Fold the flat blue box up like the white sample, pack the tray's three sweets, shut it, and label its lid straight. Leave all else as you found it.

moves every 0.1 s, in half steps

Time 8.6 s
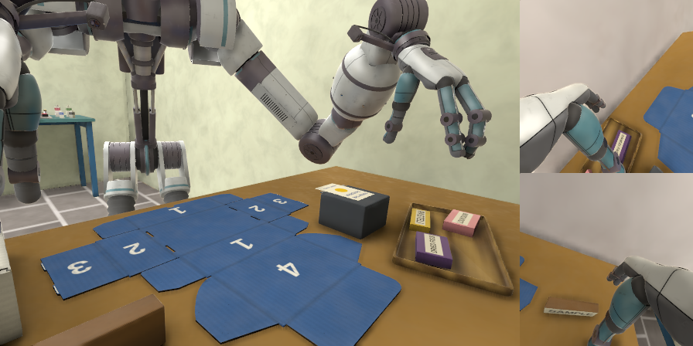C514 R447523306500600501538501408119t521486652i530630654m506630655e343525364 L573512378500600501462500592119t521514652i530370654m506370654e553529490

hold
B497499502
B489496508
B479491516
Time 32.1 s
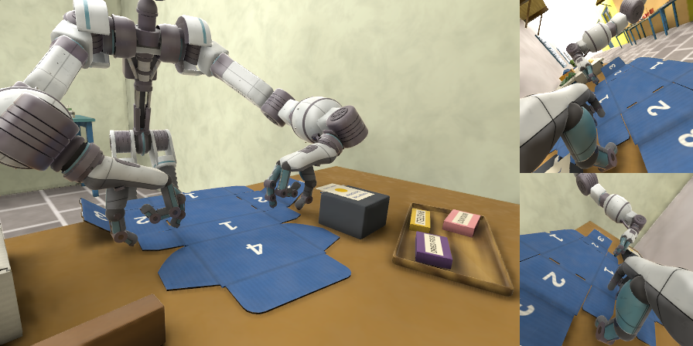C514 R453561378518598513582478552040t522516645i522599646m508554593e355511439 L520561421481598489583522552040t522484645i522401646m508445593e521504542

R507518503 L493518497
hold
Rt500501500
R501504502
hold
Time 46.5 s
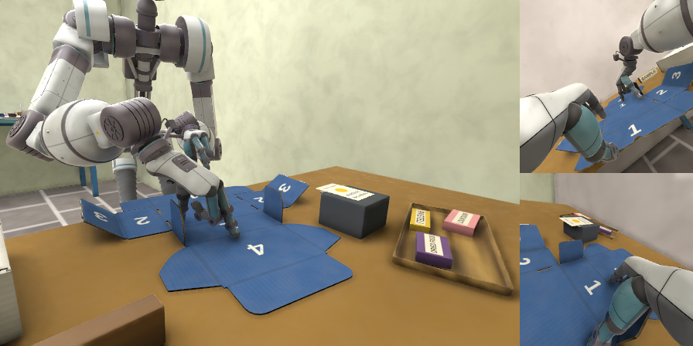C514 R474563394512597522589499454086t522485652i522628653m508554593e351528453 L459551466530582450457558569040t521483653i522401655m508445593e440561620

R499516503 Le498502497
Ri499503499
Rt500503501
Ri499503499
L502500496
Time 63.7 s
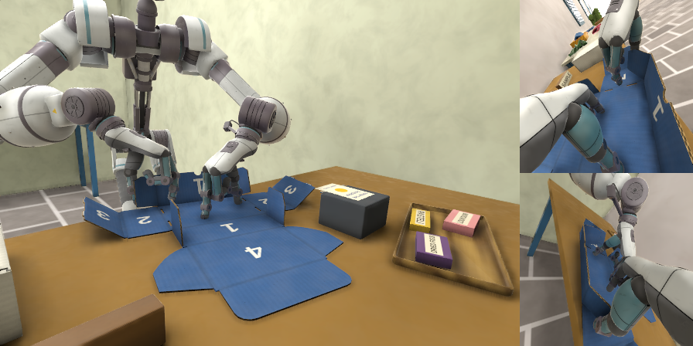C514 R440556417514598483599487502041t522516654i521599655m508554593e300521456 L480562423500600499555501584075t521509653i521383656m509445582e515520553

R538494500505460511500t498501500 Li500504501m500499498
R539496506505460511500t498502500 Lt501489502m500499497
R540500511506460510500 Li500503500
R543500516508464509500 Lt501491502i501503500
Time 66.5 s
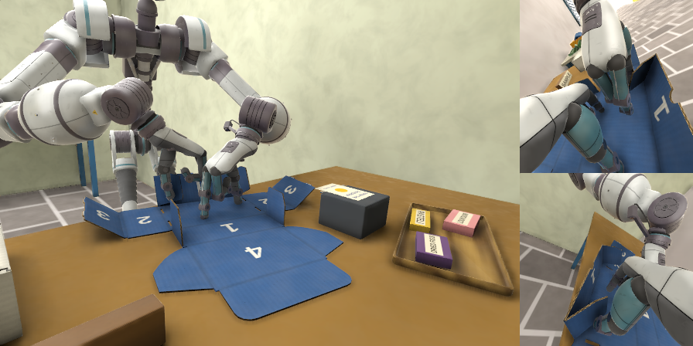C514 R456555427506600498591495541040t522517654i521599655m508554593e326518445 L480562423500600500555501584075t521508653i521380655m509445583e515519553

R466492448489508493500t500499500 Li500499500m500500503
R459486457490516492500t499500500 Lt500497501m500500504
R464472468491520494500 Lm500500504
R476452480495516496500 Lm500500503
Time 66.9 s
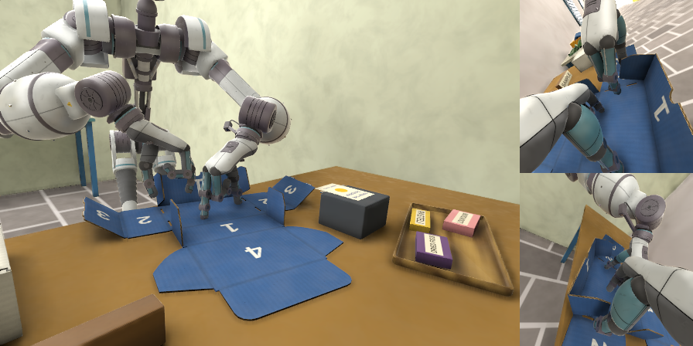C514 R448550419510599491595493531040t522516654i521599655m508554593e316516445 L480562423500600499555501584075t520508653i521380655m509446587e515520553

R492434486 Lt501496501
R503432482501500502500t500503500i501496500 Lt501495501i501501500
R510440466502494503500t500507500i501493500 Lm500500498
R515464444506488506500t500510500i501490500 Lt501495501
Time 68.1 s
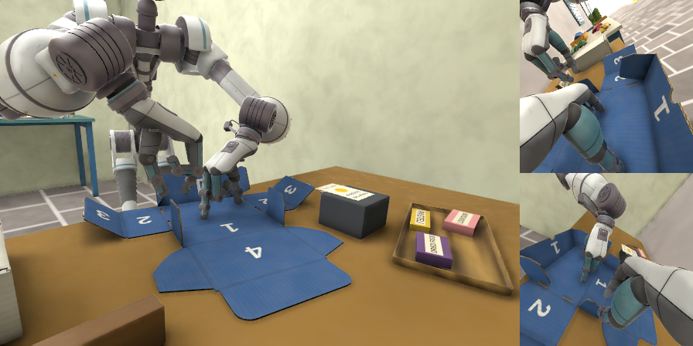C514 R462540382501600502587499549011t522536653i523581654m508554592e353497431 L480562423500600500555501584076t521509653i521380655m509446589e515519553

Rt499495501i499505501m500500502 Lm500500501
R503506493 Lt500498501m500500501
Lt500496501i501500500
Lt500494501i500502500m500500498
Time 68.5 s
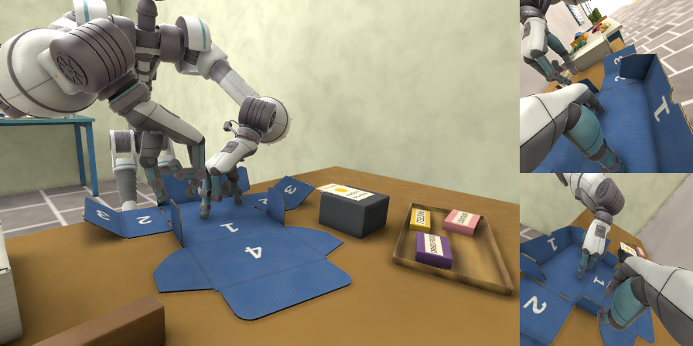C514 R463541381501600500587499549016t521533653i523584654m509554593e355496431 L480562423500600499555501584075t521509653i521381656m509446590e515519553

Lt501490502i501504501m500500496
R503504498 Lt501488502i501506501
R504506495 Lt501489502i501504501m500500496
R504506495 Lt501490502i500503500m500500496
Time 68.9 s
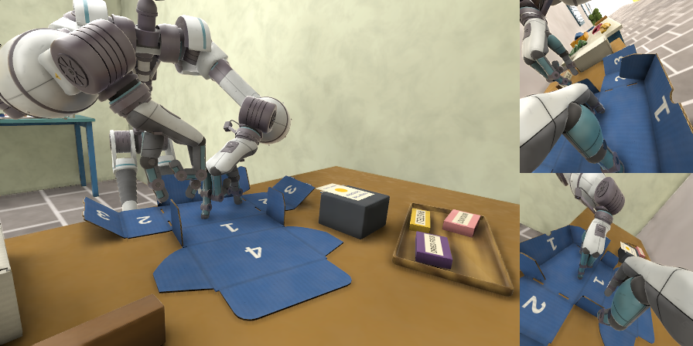C514 R463541381501600500587499549017t521532653i523584654m509554593e356496431 L480562423500600499555501584074t521509653i522383656m509445586e515519553

Lt501491502i500502500m500500496
Li500501500m500500496
Lt500492502m500499497
R502504496i500501500
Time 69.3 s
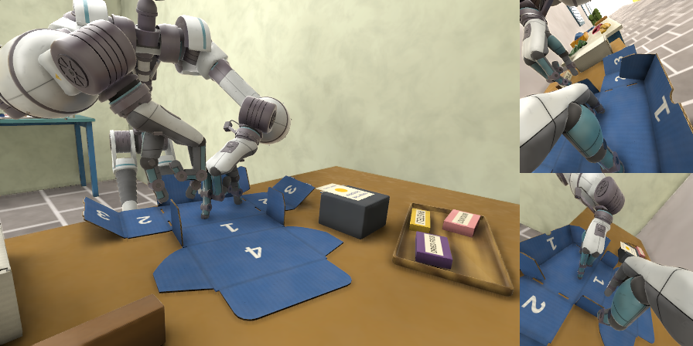C514 R463541381501600500587499549017t521532653i523584654m509554593e356496431 L480562423500600499555501584075t521509653i521383656m509445581e515519553

R503514498t501501500
R503526498t501506499i501497500m500500498 Lt501490502i501502500
R502540499t501500500i500499500m500500499 Lt501488502i501504501m500500499
R501548497t500501500
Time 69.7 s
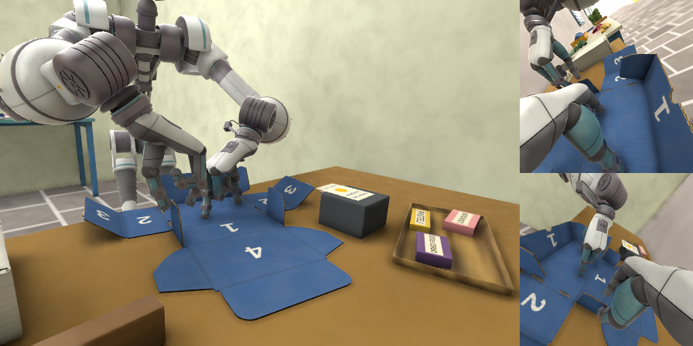C514 R463547381501600500587499549014t522535653i523583654m509554592e356498432 L480562423500600499555501584075t521509653i522383656m509444580e515519553

R502544499t500505499i500496499m500500498 Li500504501
R503532498t500501500i500499500m500500501 Lt501489502i500503500
R503516498t500502501i500498501 Lt501490502i500502500
Rt500501501i500499501 Lt500491502i500502500
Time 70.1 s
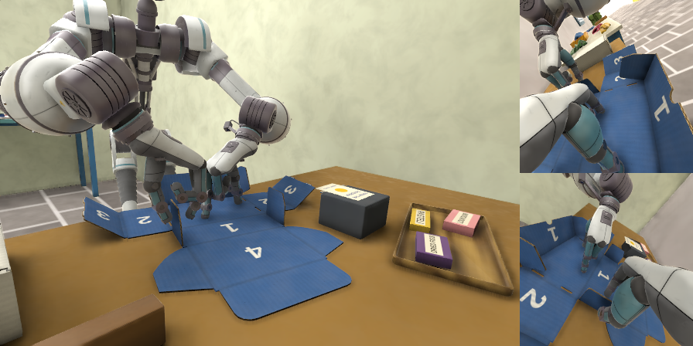C514 R463552381501600500587499549011t522537653i523582654m509554592e357500433 L480562423500600499555501584074t521509653i521383656m509444579e515519553

Rt500503500i500497500 Lt500492502i500501500
Rt500505500i501495500 Lm500500501
hold
Rt499504500i500496500 Lt501490502i501502500
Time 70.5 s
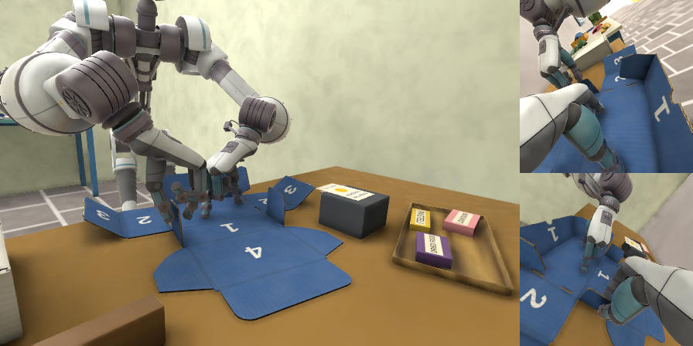C514 R463552381501600500587499549004t522542653i524577655m509554593e357500433 L480562423500600499555501584075t521509653i521383656m509444580e515520553

Rt499504500i500495500 Lt501488502i501503501m500500499
Rt500504500i500495500
Rt500504500i500495500
Rt500504500i500495500 Lt501490502
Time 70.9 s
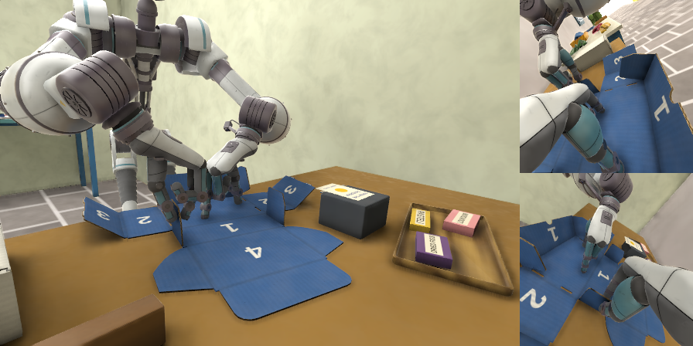C514 R463552381501600500587499549000t521546653i524571655m509554593e357500433 L480562423500600500555501584075t521508653i522382656m509445579e515519553

R499500503t500505500i501495500 Lt501491502i500503501
R495494510t500505500i501494500 Lt501492501i500502500
R489488521499500498500t501503498i501496498m500500499
R485484528496500498500t502508497i502491496m500500496e452508499 Lt500492502i500501500m500500501
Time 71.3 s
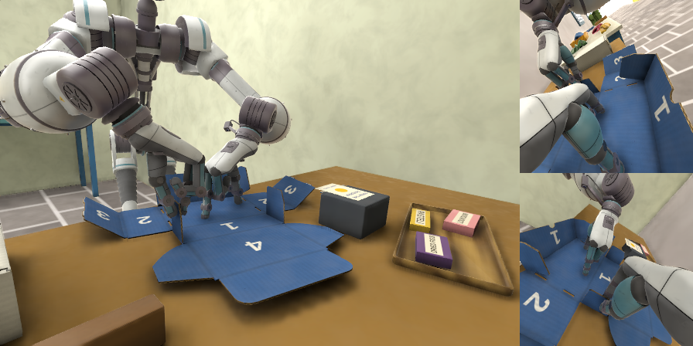C514 R462550383501600500587499549000t520548654i525568656m509554593e354501433 L480562423500600499555501584075t521509653i521383656m509445579e515519553

R482484535493500497500t502514495i502487494 Lt500493502i500499500m500500502
R480486540491500494500t503513495m500500496 Lt500494501i500498499m500501503
R478492544490500492500t503513495m500500496 Lt500493501m500501504
R478496544488500491500m500500496 Lt501492502i500501500m500500502
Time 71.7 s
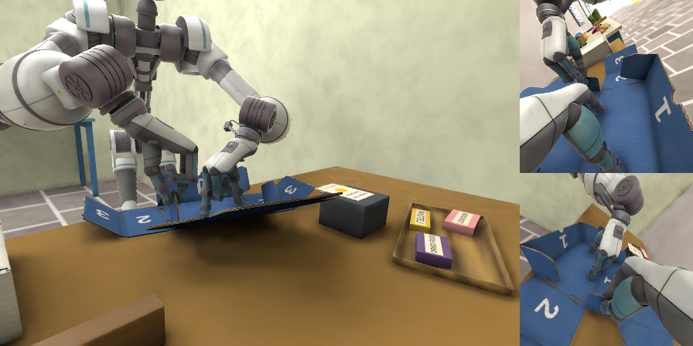C514 R458547392505599491588500548000t520550652i525568655m509554586e341505435 L480562423499600499555501583075t521509652i522383656m509446583e515519553

R479504546488498491500m500500496 Li499500500
R479512546488498491500m500500496 Lt501493502i499498500
R479518546489498493500 Lt501492502i499499500
R480524543489500493500i502487495m500500496 Lt501490502i499503500m500500499
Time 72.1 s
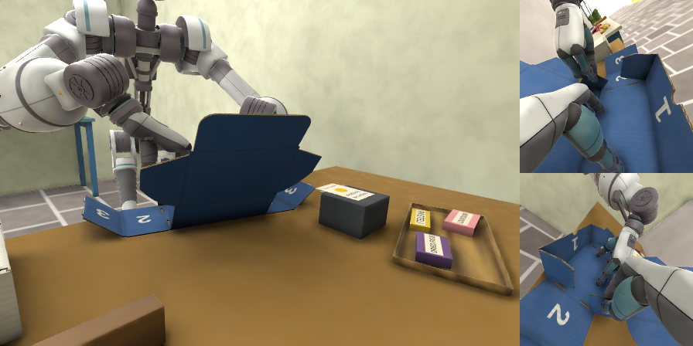C514 R454548399510598482587500548000t520550652i525568655m509555582e328509438 L480562423499600499555501583075t521509653i522382656m509445583e515519553

R484530536492500495500 Lt501490502m500500498
R486532527496500498500 Lm500500497
R493530516499498498500m500501499 Lt501492502i499503501
R499526506 Lt501494501i499502500
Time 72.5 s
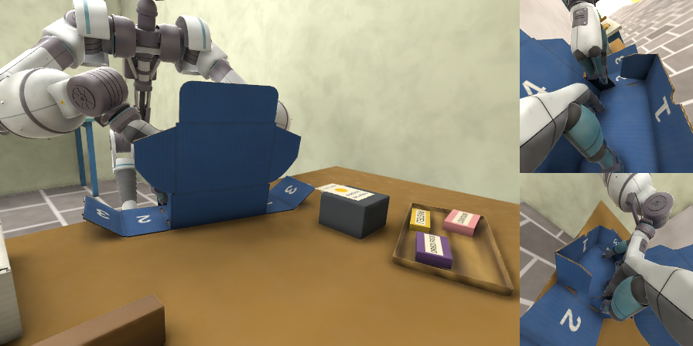C514 R451552405514596477587499549000t521550652i525568655m509555579e321513442 L480562423499600499555501583075t520508653i522381656m509445580e515519553

Lt501495501i499500500m500500502
R502516496 Lt501493501i500502500
Lt501494501i499501500m500500502
Lt501495501i499500500m500500502
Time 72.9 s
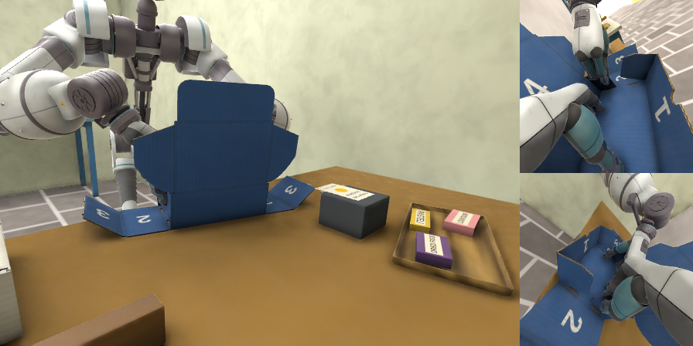C514 R451553406514596477587499549000t522550652i525568655m509556579e321513442 L480562423500600499555501583076t520509653i522380655m509445582e515519553

Lt501496501m500500503
L504516500t501497501i500498500m500501503
L504508500t501501500i500494498m500501506
L504494500t501505499i500491497m500500507
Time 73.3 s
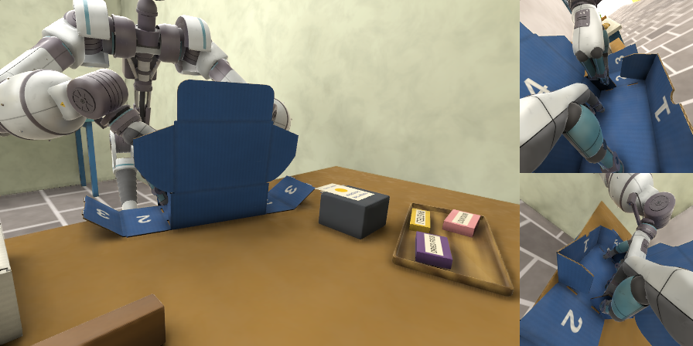C514 R451553406514596477587499549000t522550652i525568655m509556579e321513442 L480562423499600500555501583075t521508653i522380656m509446588e515519553

L503476498t501506499i500490497m500500507
L503452501t501506499
L502432503t500502499
L507424515
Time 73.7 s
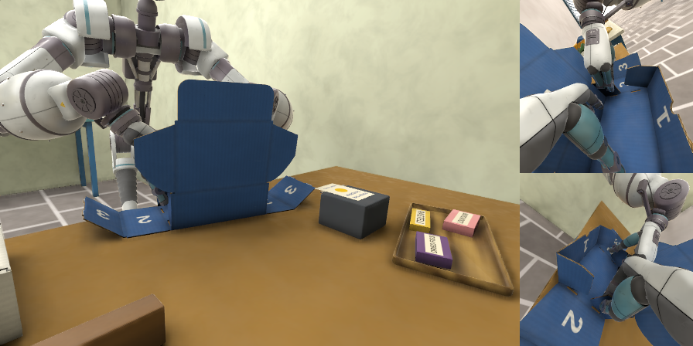C514 R451553405514596477587499549000t522550652i525568655m509556579e321513442 L480551424499600498555502584086t521515651i522370653m509446593e517517554

L513426529t500499500
L521434546501498502500t500499501
L525440553500494504500
L525456548502486511500e530486549
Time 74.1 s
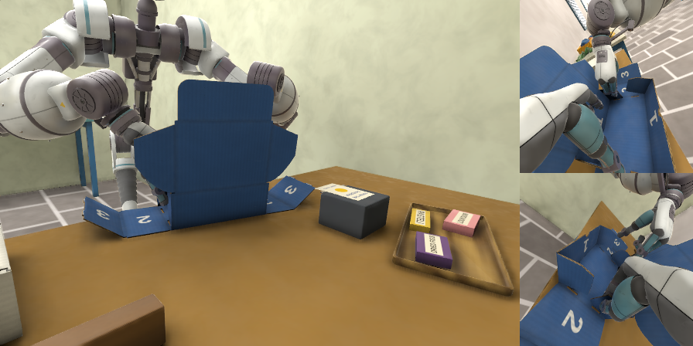C514 R451553405514596477587499549000t522550652i525568655m509556579e321513442 L484537433497600498552503585085t521514652i522370653m509446593e523512560

L523472537502480515500
L522488529502474518500
L519496523501470521500
L518500522500466523500
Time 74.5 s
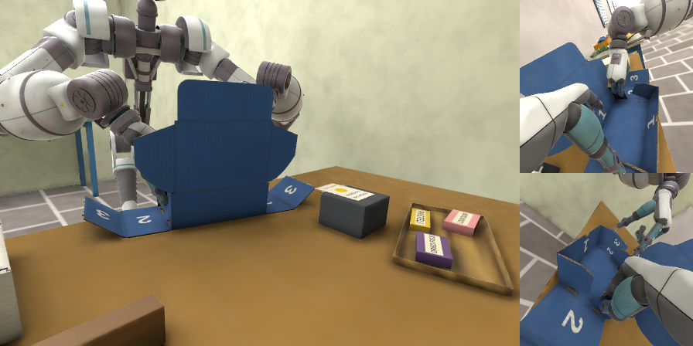C514 R451553405514596477587499549000t522550652i525568654m509556579e321514442 L488534439487599497537507593085t521514652i522370653m509446593e527513570

L517500520500466523500
L518500522499466522500
L517500520499466522500
Rt501511497i502486495 L517502520499466522500
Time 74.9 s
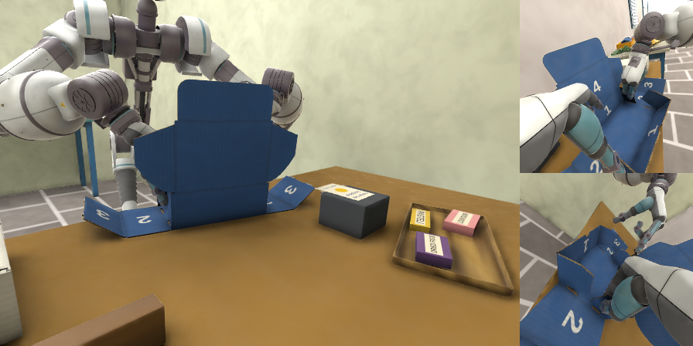C514 R451553405514596477587499549000t522550652i525568655m509556579e321514442 L491533444471595491508512599085t521514652i522370653m509446593e526516581

L518502522501466521500
L516502523501466521500
L516500523499466522500
L516500523499466522500
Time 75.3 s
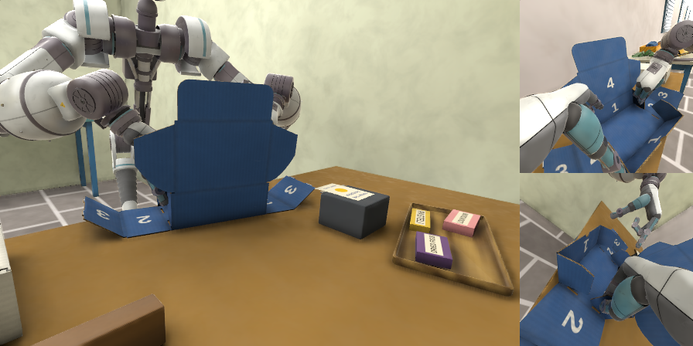C514 R451553405514596477587499549000t522550653i525568655m509556579e321514442 L494533448460590482482511598085t521514652i522370653m509446593e524520591

L516500523499466522500
L515500521499466522500
L515502521501466521500
L513502518500470519500
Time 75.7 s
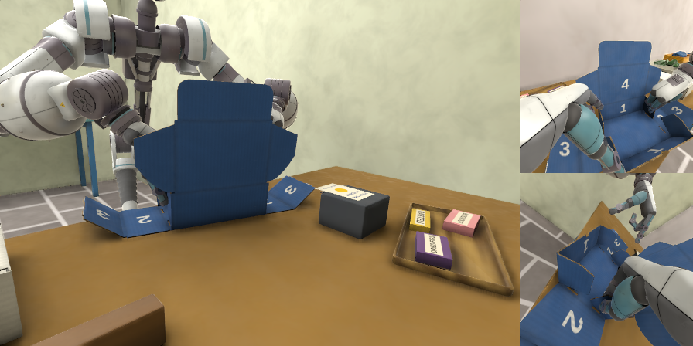C514 R451553405514596477587499549000t522550653i525568655m509556579e321514442 L496532452452583471457507590085t521514652i522370653m509446593e521523600

L509502515499476514500
L505502509501486509500
L504502502
hold
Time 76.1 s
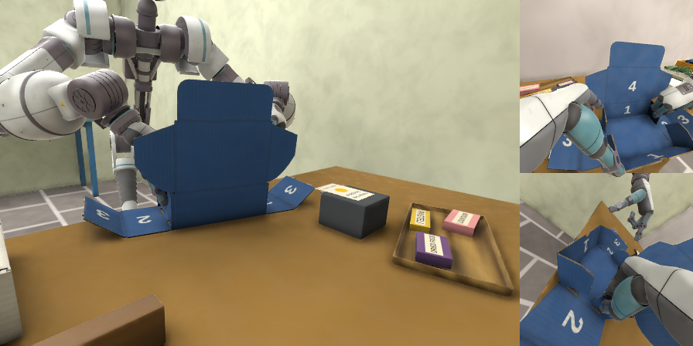C514 R451553405514596477587499549000t522550653i525568655m509556579e321514442 L498532454450580467449504586085t521514652i522370653m509446593e518526604

hold
hold
Lt500503499i500497499m499499503
Lt499512495i502487494m498490520
Lt500522487i505478486m497454544
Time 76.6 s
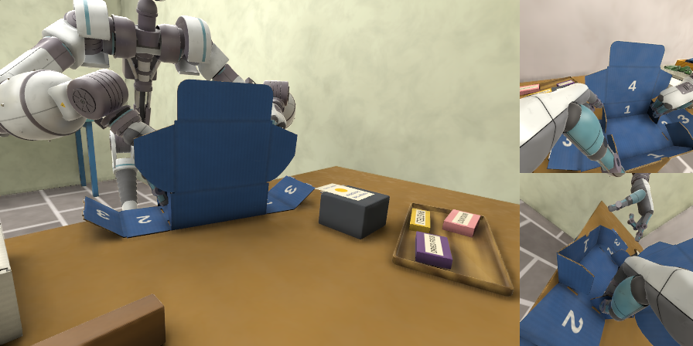C514 R451553405514596477587499549000t522550653i525568655m509556579e321514442 L497532454451580467449504586099t521522649i523363650m507441608e519526604

Lt501524483i507475480m498411537
Lt502518485m499408513
Lt499510490i503490490
Lt497504495m500477491
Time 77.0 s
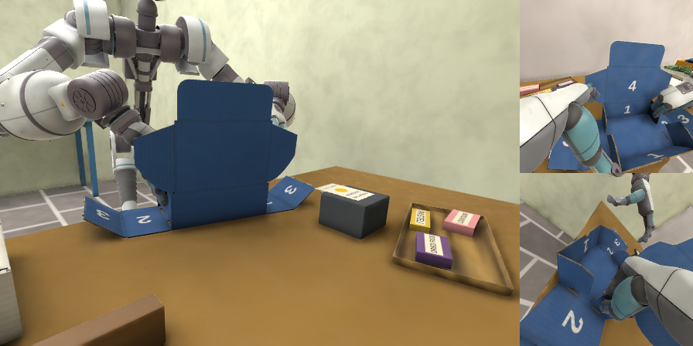C514 R451553405514596477587499549000t522550653i525568655m509556579e321514442 L497532454451580467449504586119t522544632i529341631m506343633e519526604

Lt499502498
hold
L505516497497500507500m500499500
L510532494491500515500t500500499
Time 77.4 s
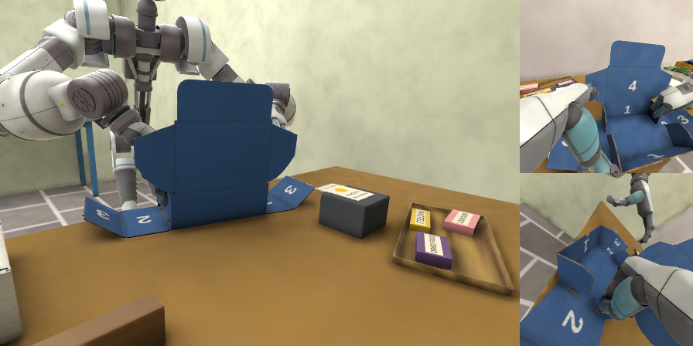C514 R451553405514596477587499549000t522550653i525568655m509556579e321514442 L498534454448579466449504586119t521545631i530340631m506340631e518526605

L515554491487500525500
L519564488484500531500
L519572486482498532500
L517570482483498529500
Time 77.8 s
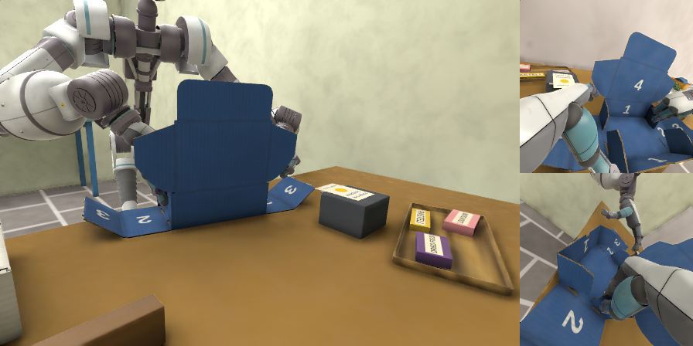C514 R451553405514596477587499549000t522550653i525568655m509556579e321514442 L501546451434562458449503586119t521544630i530340631m506340631e512531609

L506562475486498523500
L496552467492498517500
L484542463496500509500
L479532462
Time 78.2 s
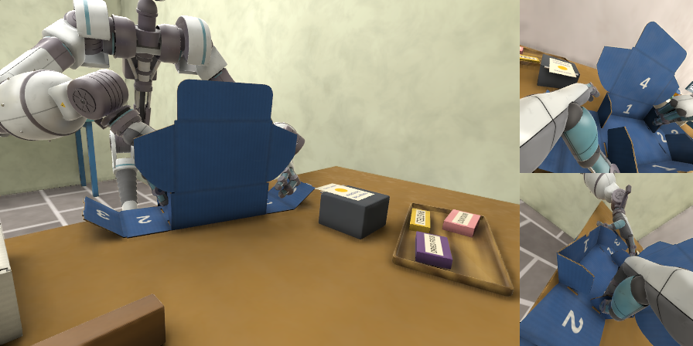C514 R451553405514596477587499549000t522550653i525568655m509556579e321514442 L499555444427552455449502586119t521544630i530340631m506340631e506538604

L476528465
L476524473t501499501i500502502m500501501
L480520479t501495504i500506506m500505505
L485514483t501493508i500509508m500508508
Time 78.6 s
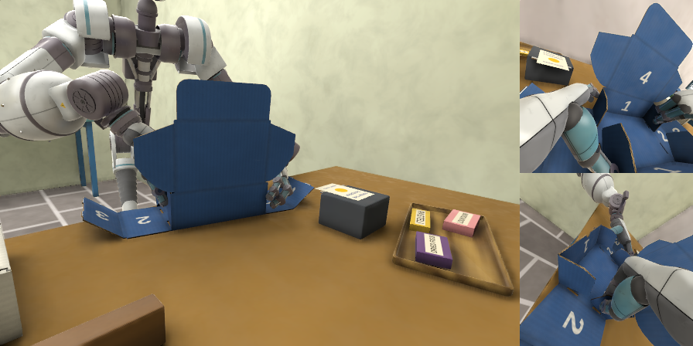C514 R451553405514596477587499549000t522550653i525568655m509556579e321514442 L494559439427552455449502586119t521543631i530343634m506343635e503541599

L490508487t500488511i500501500m500510509
L495504491t500489509m500511509
L499502494t500490506m500511508
L500502493t501498501i500501501m500502502
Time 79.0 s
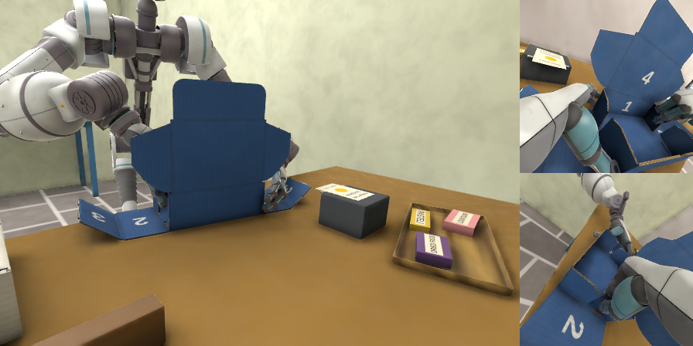C514 R451554405514596477587499549000t522549653i525568655m509556579e321514442 L494560438427552455449502586119t521535639i530343633m506353645e502541597

Lt500499499i500504503m500499498
L500502496t500498500
L500500496t500496503i500504503m500501500
L501500494m500502501
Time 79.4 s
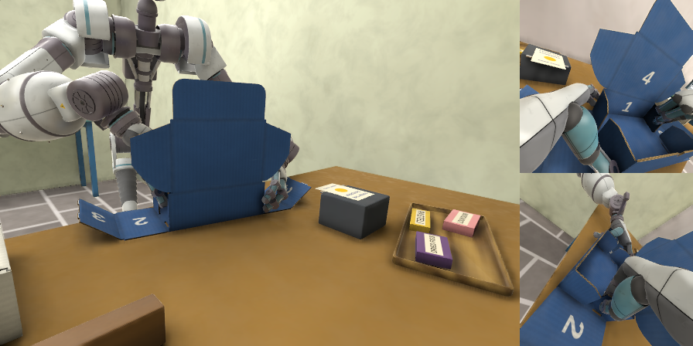C514 R451554405514596477587499549000t522549653i525568655m509556579e321514442 L494560437427552455449502586119t521536638i530348637m506353643e502541597

L500500493
hold
hold
Lt501497502
R500500500500500500500 L500500500500500500500
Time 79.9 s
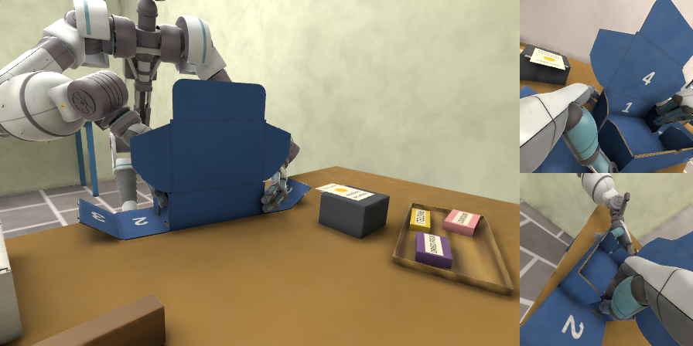C514 R451554405514596477587499549000t522549653i525568655m509556579e321514442 L494560437427552456449502586119t521535639i530349638m506354644e502541596

hold
Li500501500m500501500
hold
Lt500498501i500501501m500501501
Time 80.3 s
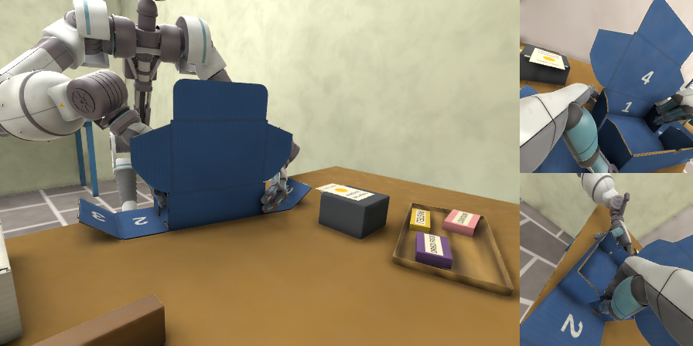C514 R451553405514596477588499548000t522549653i525568655m509556579e320514442 L494560437427552456449502586119t521533641i529350638m506354644e502541596

Rt500511496 Lt500497502i500502502m500502502
R503506501502500503500 L503496501499498498500t500496502m500503502
Ri502488496 L503496501501496497500t501494503i500503502
Rt500510497 L503496498t501494503i500503502m500504501
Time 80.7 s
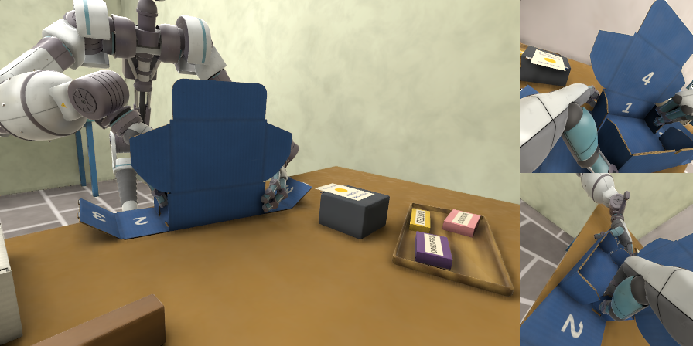C514 R451553405513597477588500548000t522549653i525568655m509556579e321513442 L494559437428553455448503585119t520531641i529351640m506355645e502541596

R500506500 Lt501493503i500503502m500504501
L501500497t502492504i500503502
Lt502492504i500504502m500505502
hold
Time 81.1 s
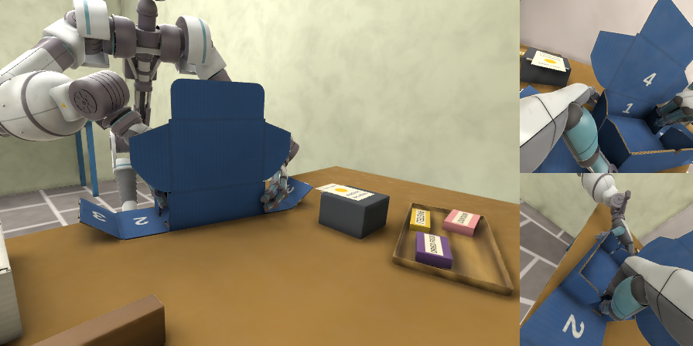C514 R451554405512597477588500548000t522549653i525568655m509556579e321514442 L494559436429553455448503585119t521529642i529353641m506356645e502541596

Lm500505502
Lt501492503i500503502
Rt500510497i502489496 Lm501506502
Rt500505498i501495498
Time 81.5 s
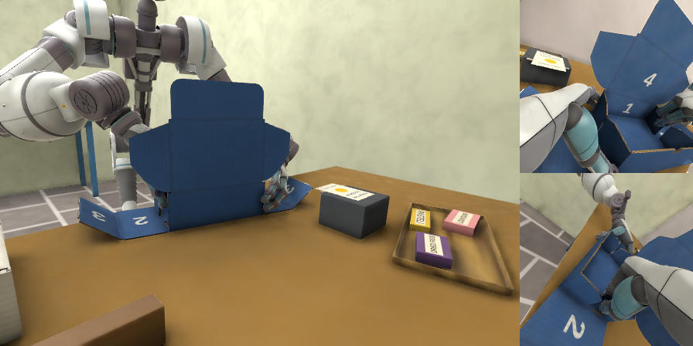C514 R451554405512597477588500548000t522549653i525568655m509556579e321514442 L494559436429553454448503585119t522528643i529354642m505356646e502541596

R500500500t500499500i500501500
hold
Rt500499500
Ri500501500 Lt499494503
Rt500499500
